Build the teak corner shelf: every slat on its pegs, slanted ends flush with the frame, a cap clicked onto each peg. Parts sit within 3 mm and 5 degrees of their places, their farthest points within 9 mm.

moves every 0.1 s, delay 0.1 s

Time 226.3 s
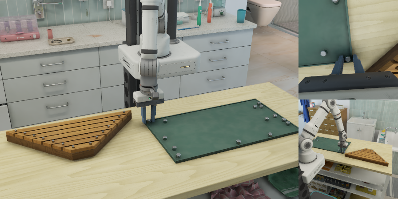C526 R502680564499600501406499465026e504534598

hold
hold
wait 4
R499490500
R496480499
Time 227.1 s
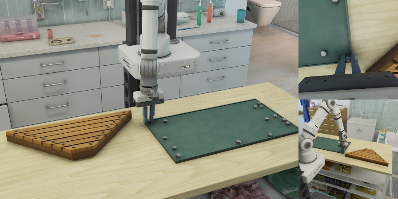C526 R502680564499600501406499465014e504534598

R485471496
R473469493
R460472489
R451476487
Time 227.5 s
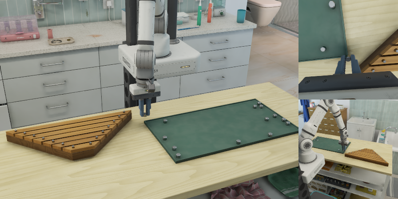C526 R496670562499600500406499465014e501528605

R446482486500500500500
R445485485
R445488485
R444490484
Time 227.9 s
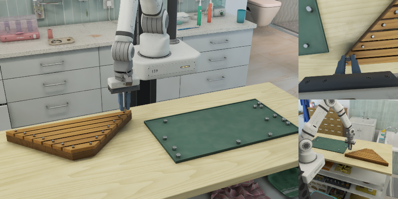C526 R476662557500600501406500465014e491527609

R443492484
R443494485
R444494485
R444495485
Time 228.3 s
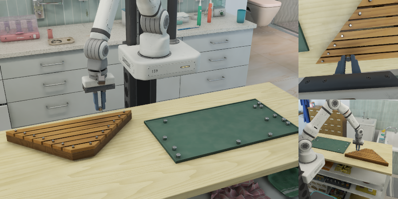C526 R453659551500600501406500465014e480531608

R444496484
R443498484
R443499484
R443499484
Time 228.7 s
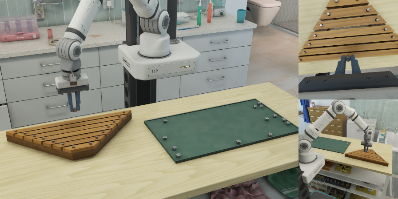C526 R431657545500600501406500465014e469539605

R443500484
R444501484
R444503485
R444504485
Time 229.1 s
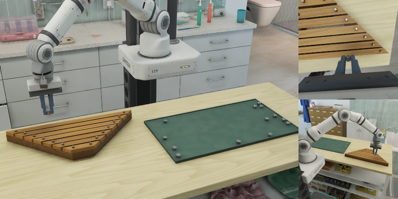C526 R408657538500600501406500465014e457552602

R448507486
R454508486
R466510489
R478509494
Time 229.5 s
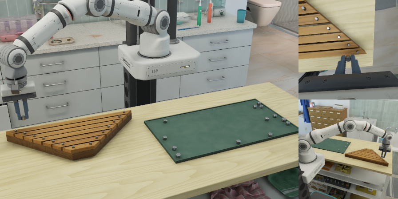C526 R387660533500600502406500465014e446572599

R490506497
hold
hold
hold
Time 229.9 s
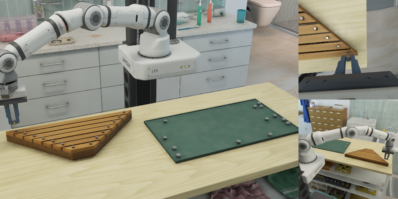C526 R381663531499600501406500465014e443582598

hold
hold
R499507500
R499513501
R499516501
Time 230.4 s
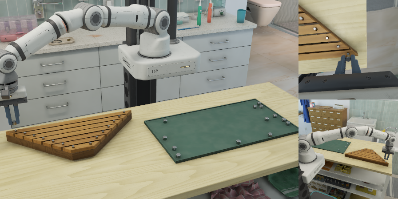C526 R381664531499600501406500465014e443582598

R500512500
R501509500
R500505500
R500502500
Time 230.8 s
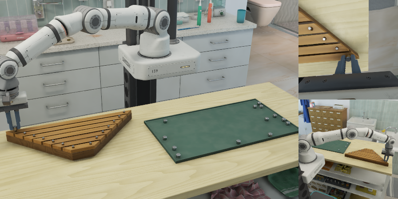C526 R381669532499600501406500465014e442585597

R500501499
R501501500
hold
R500501500
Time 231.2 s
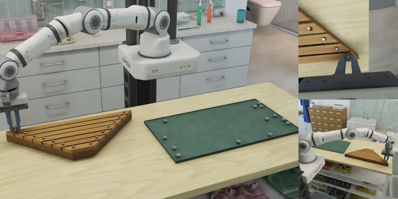C526 R381669532499600501406500465014e442586597

R499501500
R499502500
R500503500
hold
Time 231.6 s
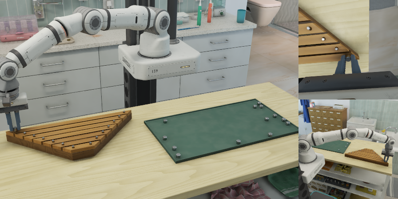C526 R381670532499600501406500465014e442586597

hold
hold
R500500500500500500512
hold
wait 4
